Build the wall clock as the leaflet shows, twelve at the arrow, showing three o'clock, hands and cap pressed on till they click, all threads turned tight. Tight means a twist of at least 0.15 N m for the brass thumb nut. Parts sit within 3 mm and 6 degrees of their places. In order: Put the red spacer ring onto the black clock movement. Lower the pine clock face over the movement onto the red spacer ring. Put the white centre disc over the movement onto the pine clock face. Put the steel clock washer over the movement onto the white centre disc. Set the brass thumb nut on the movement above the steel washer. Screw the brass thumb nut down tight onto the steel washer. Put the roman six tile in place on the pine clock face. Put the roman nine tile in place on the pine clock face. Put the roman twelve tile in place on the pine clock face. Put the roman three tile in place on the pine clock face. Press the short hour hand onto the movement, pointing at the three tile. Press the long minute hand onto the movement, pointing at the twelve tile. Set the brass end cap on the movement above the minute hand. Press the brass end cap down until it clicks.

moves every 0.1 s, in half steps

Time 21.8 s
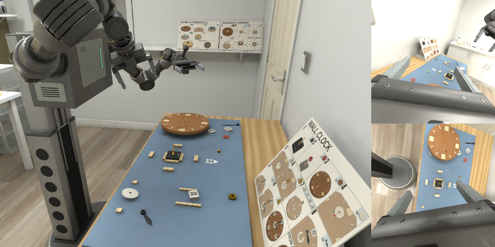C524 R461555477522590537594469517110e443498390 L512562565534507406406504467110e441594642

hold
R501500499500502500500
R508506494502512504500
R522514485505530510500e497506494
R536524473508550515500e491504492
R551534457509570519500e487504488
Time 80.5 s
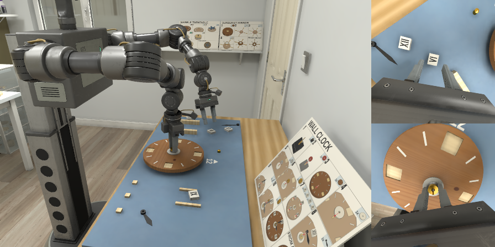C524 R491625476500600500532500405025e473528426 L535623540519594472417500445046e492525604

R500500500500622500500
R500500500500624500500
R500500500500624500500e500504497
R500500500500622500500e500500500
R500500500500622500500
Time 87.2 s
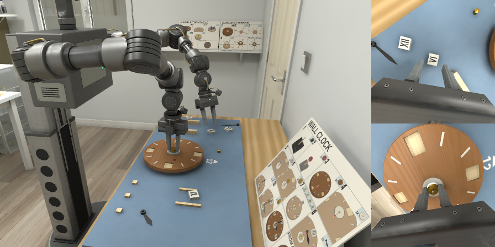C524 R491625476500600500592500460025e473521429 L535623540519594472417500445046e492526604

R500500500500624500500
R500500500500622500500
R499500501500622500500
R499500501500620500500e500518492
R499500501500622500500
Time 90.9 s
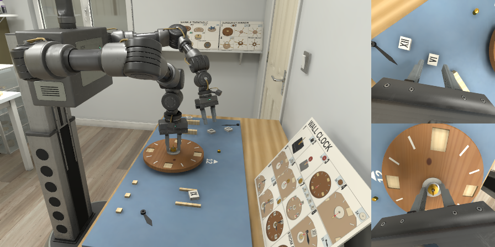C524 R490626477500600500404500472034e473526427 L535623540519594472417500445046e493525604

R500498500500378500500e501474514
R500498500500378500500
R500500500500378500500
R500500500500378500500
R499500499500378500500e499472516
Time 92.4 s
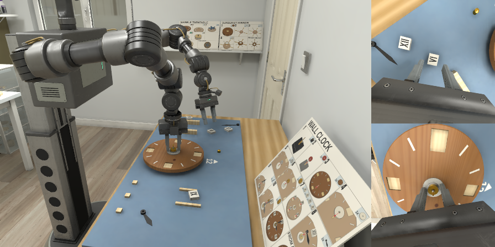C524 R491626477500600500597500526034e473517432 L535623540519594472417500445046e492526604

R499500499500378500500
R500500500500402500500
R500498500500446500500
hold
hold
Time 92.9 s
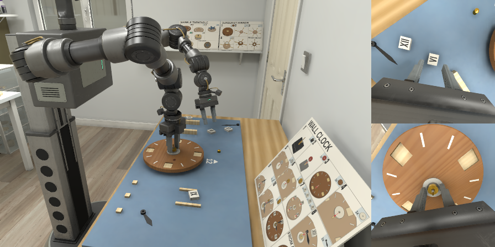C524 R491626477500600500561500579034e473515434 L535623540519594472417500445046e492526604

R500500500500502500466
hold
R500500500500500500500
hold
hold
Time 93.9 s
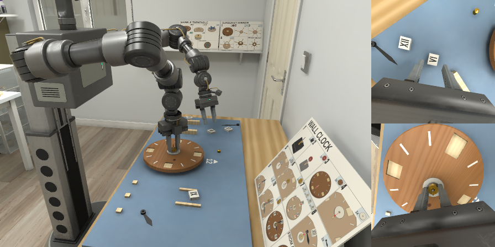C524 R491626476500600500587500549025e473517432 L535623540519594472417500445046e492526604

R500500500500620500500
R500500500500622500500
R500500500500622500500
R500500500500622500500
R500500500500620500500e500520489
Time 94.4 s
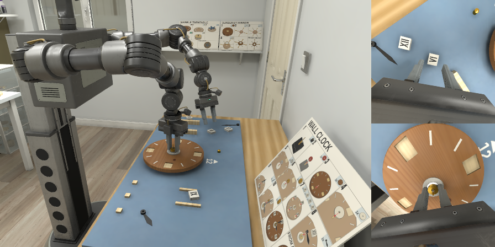C524 R491626476500600500582500442025e473524428 L535623540519594472417500445046e492526604

R500500500500622500500
R500500500500624500500
R500500500500624500500
R500502500500622500500e498522493
R500502500500622500500
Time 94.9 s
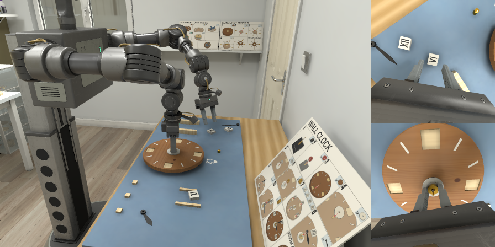C524 R491626476500600500491500400025e473530425 L535623540519594472417500445046e492525604

R500502500500622500500
R500502500500622500500e500510494
R500502500500622500500e500498500
R500502500500622500500
R500502500500622500500e500504497
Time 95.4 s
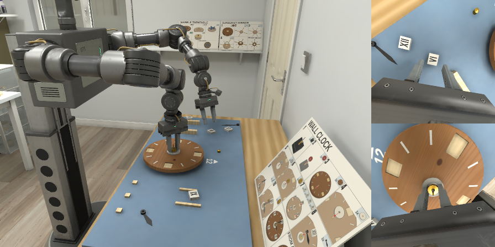C524 R491626476500600500410500457025e472532424 L534623540519594472417500445046e492526604

R500502500500622500500e500496503 Le500500500
R500502500500622500500
R500502500500622500500e500496503 Le500500500
R500502500500620500500e500496503 Le500498500
R500502500500622500500
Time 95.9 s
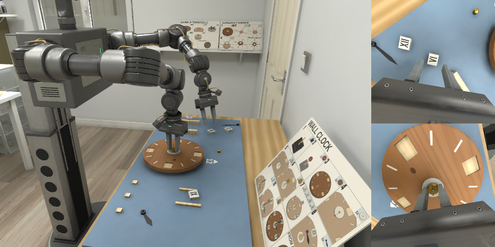C524 R491626476500600500417500556025e473531424 L534623540519594472417500445046e492525604

R500502500500622500500e501502501 Le499500501
R500502500500622500500e500498503 Le500500500
R500502500500596500500
R500502500500554500500
hold
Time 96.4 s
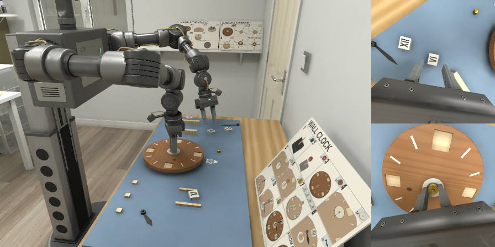C524 R491626476500600500478500598025e472532424 L534623540519594472417500445046e492525604

R500502500500502500500
hold
R500502500500500500510
R500502500500500500509
hold
hold
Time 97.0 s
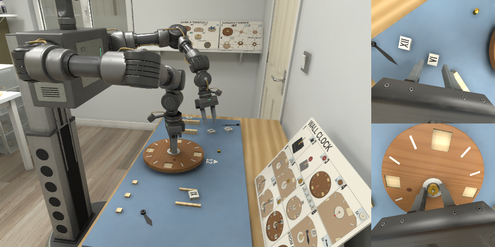C524 R491626476500600500479500598034e472533424 L535623540519594472417500445046e492525604

R499498501500490500500
R499498501500452500500
R500500500500410500500e502480507
R500500500500384500500
R500498500500380500500
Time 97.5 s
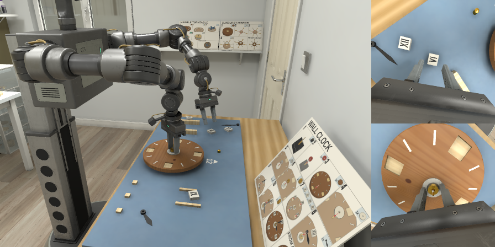C524 R491626477500600500434500575034e473530425 L535623540519594472417500445046e492526604

R499498499500378500500
R499500499500380500500e502474513
R500500500500380500500
R501500501500380500500
R500500500500378500500
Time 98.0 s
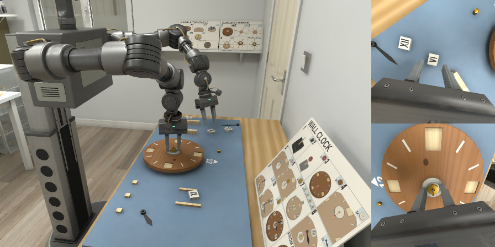C524 R491626477500600500400500493034e473524428 L535623540519594472417500445046e492525604

R500500500500376500500e501472514
R500498500500380500500
R500500500500380500500
R500498500501378499500e499472513
R499500499500378500500e500486508
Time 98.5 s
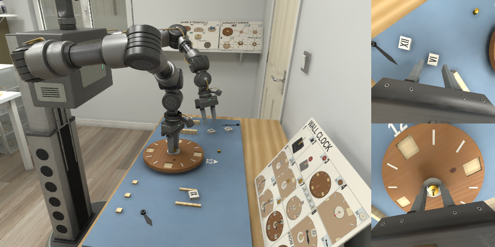C524 R491626477500600500465500406034e473518431 L535623540519594472417500445046e492525604

R499498499500376500500
R499502501500378500500e500500500
R500500500500380500500e500504497
R500500500500380500500
R500498500500378500500e500502497
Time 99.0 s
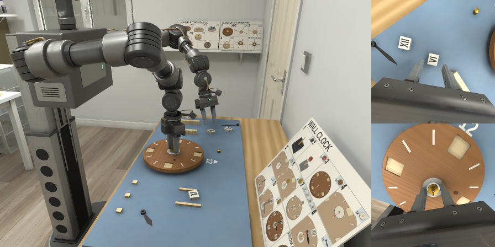C524 R491626476500600500563500422034e473517432 L535623540519594472417500445046e492525604

R500500500500376500500
R497500500500378500500e500504497
R500500500500380500500
R500500500501380501500e500500497
R500500500500378500500e500502497
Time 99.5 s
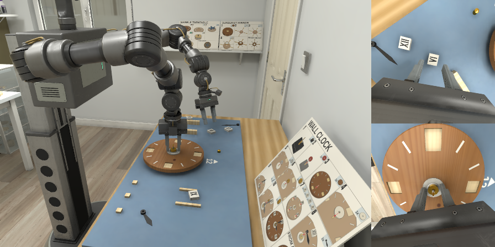C524 R490626477500600500600500505034e473517432 L535623540519594472417500445046e492525604

R500500500500378500500
R500500500500386500500
R500498500500424500500
R499498499500466500500
R500500500
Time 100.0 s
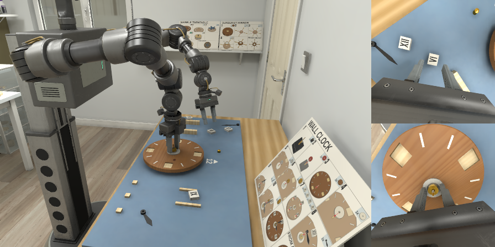C524 R490626477500600500562500578034e473515433 L535623540519594472417500445046e492525604

R500500500500500500466
hold
hold
hold
R500500500500508500500
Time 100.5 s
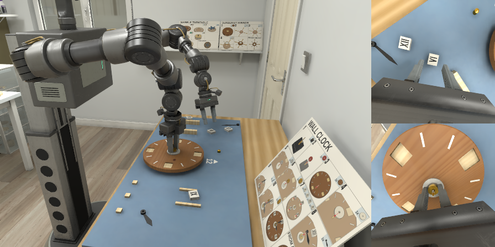C524 R490626477500600500561500579024e473515433 L535623540519594472417500445046e492525604

R500500500500542500500
R500500500500582500500
R500500500500606500500
R500500500500612500500
R500500500500612500500
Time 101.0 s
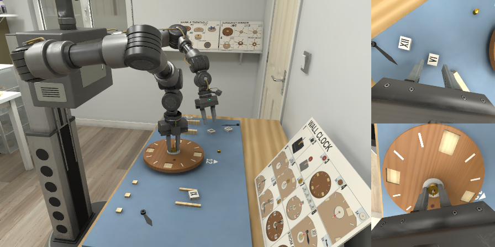C524 R491626477500600500597500526024e473520430 L535623540519594472417500445046e492525604

R500500500500612500500
R500500500500614500500
R500500500500614500500e500518492
R500500500500612500500
R500500500500612500500
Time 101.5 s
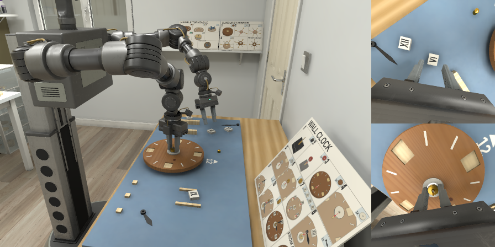C524 R491626477500600500582500443024e473525428 L535623540519594472417500445046e492525604

R500500500500614500500
R500500500500612500500
R500500500500612500500
R499500501500614500500e500514492
R499500501500612500500
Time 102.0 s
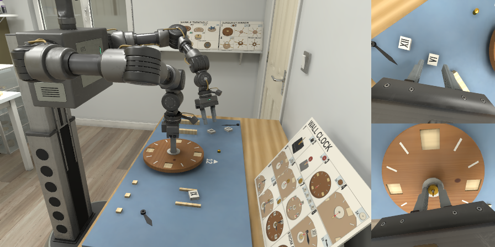C524 R491626476500600500491500400024e473531425 L535623540519594472417500445046e492525604

R499500501500612500500
R499500501500614500500e500504497
R500500500500612500500
R499500501500612500500e499502499
R500500500500608500500e500494503 Le500498500
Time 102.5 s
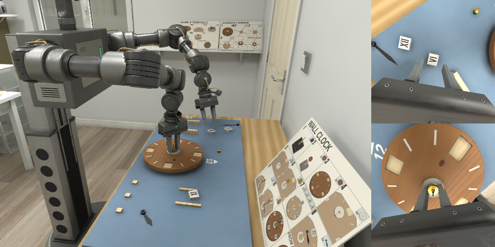C524 R491626476500600500413500450024e472533424 L534623540519594472417500445046e492525604

R500500500500572500500
hold
hold
hold
R500500500500526500500e500500500
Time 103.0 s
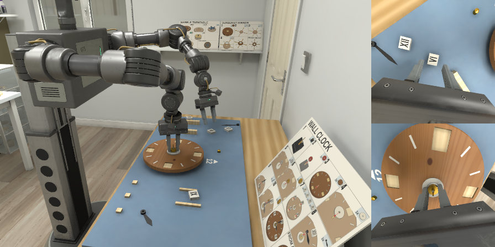C524 R491626477500600500402500479023e473532424 L535623540519594472417500445046e492525604

R500500500500550500500
R500500500500566500500
R500500500500562500500
R500500500500542500500
R500500500500520500500
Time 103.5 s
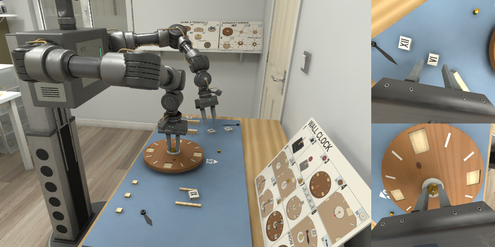C524 R491626476500600500402500522023e472534424 L535623540519594472417500445046e492525604

hold
R500500500500502500500
hold
R500500500500500500511
hold
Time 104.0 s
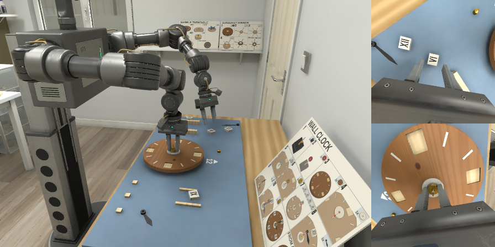C524 R491626476500600500403500524030e472534424 L535623540519594472417500445046e492525604

hold
hold
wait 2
R499484499e500470503 L501510496
R501470493500498500512e499450501 L504520493
R508466474497486500500e496448496 L504530490499500499500
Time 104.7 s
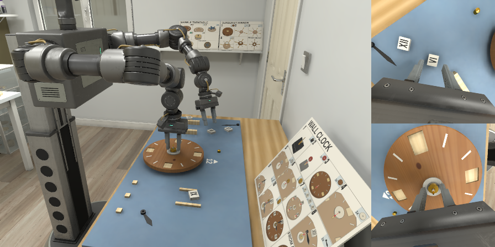C524 R491624476500600500403500524035e472529424 L535625539519594472417500445046e493527603

R512474451494474500500 L507532490
R517484434492466500500 L507530490
R520492426492462500500 L505524491
R521498424490460499500 L504518493
R520498426490460499500 L503516494500500500460
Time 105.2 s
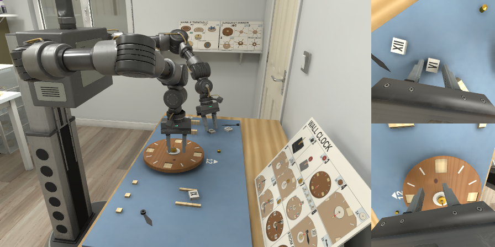C524 R495620461501600494400501496046e469523417 L536632537519594471417500445046e494532600

R520496429490460499500 L500510497500500500460
R521496427492462500500 L500502500500500500460
R521496427491462497500
R521496427493462496500 L500498500500500500469
R520498429493460496500e479484467
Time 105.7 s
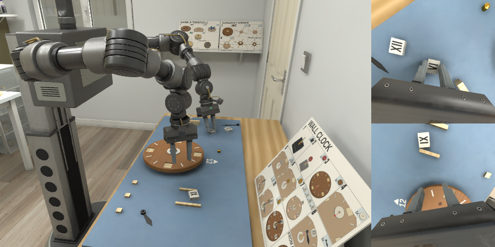C524 R500619443505599488407501464046e465520409 L536633537519594471417500445029e494533599

R521498427493460496500 L500500500
R523496428491460495500
R523496431493462493500e471508452
R523498428493462493500e470512450
R520498431493464496500e472508457
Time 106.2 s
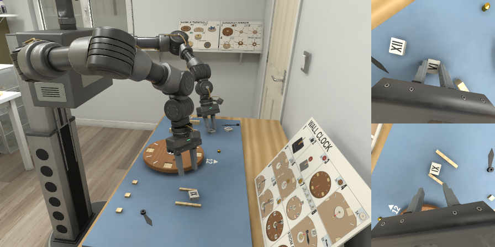C524 R505618427513598485422501437046e459519399 L537633537519594471417500445029e494533599

R515498446494470497500e476506467
R511498461496478496500e479516470
R506498481e487514479
R503498494499496499500
hold
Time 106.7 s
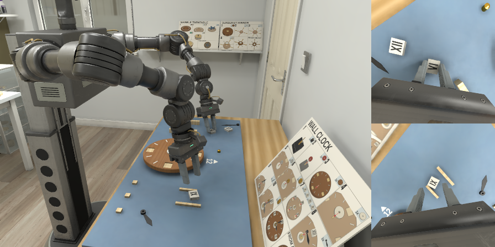C524 R508618417519597484436500423046e455521393 L537633537519594471417500445029e494533599

hold
hold
R500500500500492500500 L499484499
R500500497500482500500 L496466496500502500500
R500500497500470500500 L480450484500506500500
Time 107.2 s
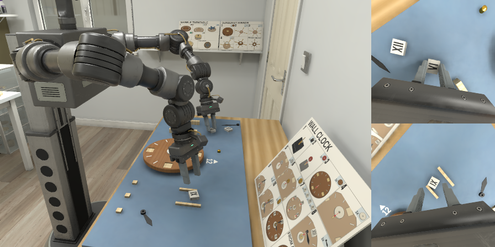C524 R508618417519597485440500420046e454521393 L536630536519594471416500445029e494531600

R500500497500464500500 L458448466500514500500
R500500497500460500500 L434462444500520500500
R500500497500460500500 L417482431500526500500
R500500497500460500500 L408496425501528501500
R501498499501458499500 L405498423500530500500
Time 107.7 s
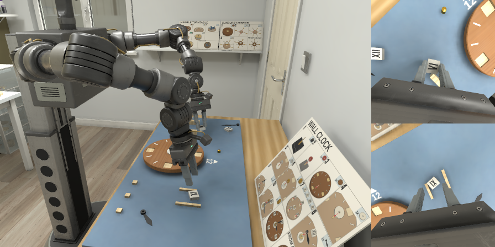C524 R508618416523597492469499405046e450521388 L520623523514594468408501460029e494525596

R500498497501460499500 L407498424500530500500
R499500499500460500500e481512479 L404498424499530501500e505494442
R499500499500460500500 L405498426499530501500
R500500497500460500500 L408498425500528500500
R501498499500460500500 L407498424500530500500
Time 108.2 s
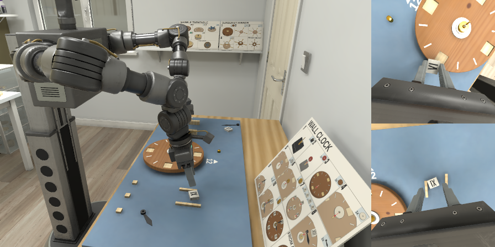C524 R508618416525597500500500400046e446522384 L499622507507594466402500482029e495524581

R499500499500460500500 L407496424500528500500
R499500499500460500500 L405498426499528501500
R497500497500460500500 L407498427499528501500
R498500496500460500500 L414498434499528501500e484496420
R500500497500462500500 L426498442500524500500e483494427
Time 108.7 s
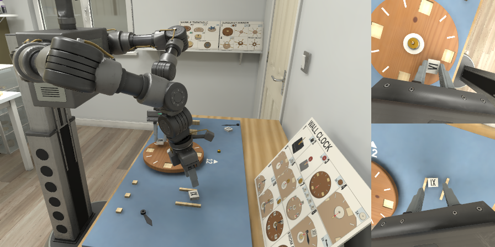C524 R508618415523597508534500406046e444522382 L476622488498594465400500507029e493525562

R499498499500468500500 L445498457500518500500
R500498500500476500500 L464498472500510500500
R500500500500486500500 L484498488500506500500
hold
R499500501 L500500500
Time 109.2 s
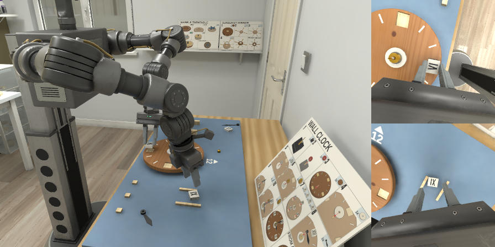C524 R508618415521597513554500416046e444522382 L466622480494594466402500518029e491524553

hold
hold
L500506500
L500514500500498500500
L497520500
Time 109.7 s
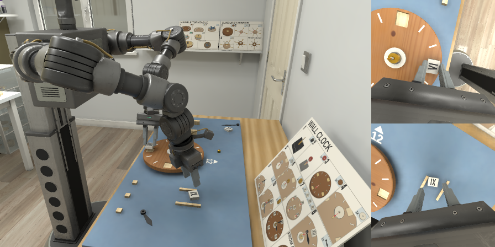C524 R508618415521597513554500416046e444522382 L466623480494594466402500518029e491525553

L499520501
L500518500
L500514500
L500508500
hold
